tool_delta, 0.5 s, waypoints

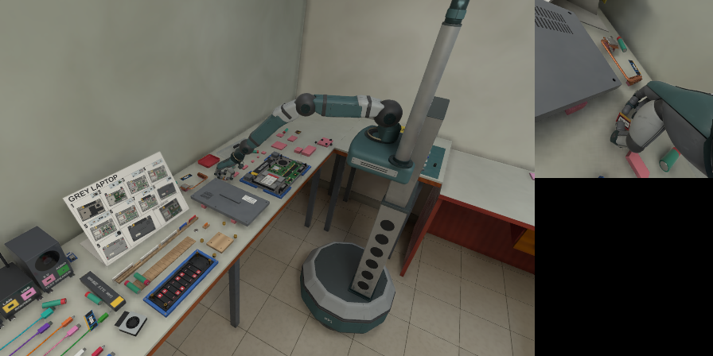R -175 939 1276, 0 100 -1, -98 0 17, 8, tips 18 29 107, 18 61 108, 6 44 67. Base. Camera 1737, 3 58 81, 100 -5 0

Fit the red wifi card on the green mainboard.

R500500435499500501492t499503497i501493497m500501496 B500500500
